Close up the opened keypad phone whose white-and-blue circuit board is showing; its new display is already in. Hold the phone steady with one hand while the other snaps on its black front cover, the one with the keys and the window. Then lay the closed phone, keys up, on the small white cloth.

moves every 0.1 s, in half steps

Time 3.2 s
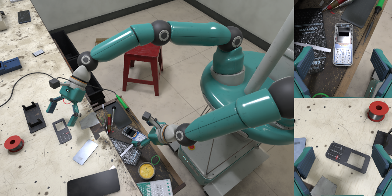C551 R422650343457555429415501553096e512607413 L495677344437567539552500586096e581585318

R500496500
hold
hold
hold
R502496502
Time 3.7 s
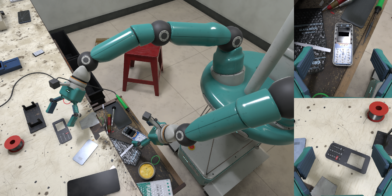C551 R422650343457555429415501553096e512607413 L495677344437567539552500586096e581585318

R502494502 L502494502
R502492502
L502494500
L502496500
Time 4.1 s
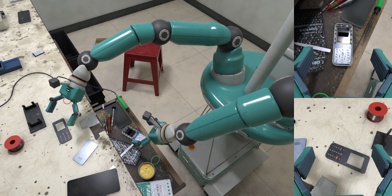C551 R422650343457555429415501553096e512606413 L495676345436567539552500586096e581585318

R502498500
R502500500500500500490 L502498500498500500479
R498508500500502500500 L502500500
R496522499500504500480 L502502500500502500460
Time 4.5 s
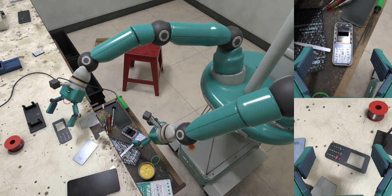C551 R421652343456555429416501554092e512607413 L495677345437567538552500585095e581584318

R493540496500506502500 L502508500
R489552493497508503500 L502514500
R489554495498508502500 L502518500
R492542498498508502500 L500518500
